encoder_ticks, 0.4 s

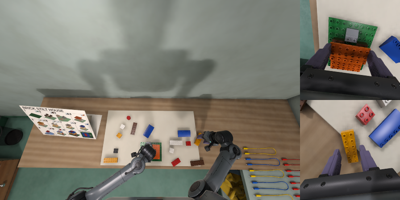R joints -6 -8 51 88 -61 -83 44, 273 -379 860, 1 19 -98, 58 80 16, 46. L joints -11 13 -57 98 16 -81 -49, 192 10 871, 0 0 -100, 100 -2 0, 89. Torso joints 657. Base. Head 0 68. Camera 217 0 1765, 37 0 -93, 0 -100 0
1985,1952,2634,3049,1349,1105,2550,46,1921,2195,1399,3162,2226,1129,1491,89,657,0,0,2048,2047,2822

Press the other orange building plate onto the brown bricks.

1985,1952,2634,3049,1349,1105,2550,46,1917,2188,1408,3135,2219,1153,1491,79,657,0,0,2048,2048,2822
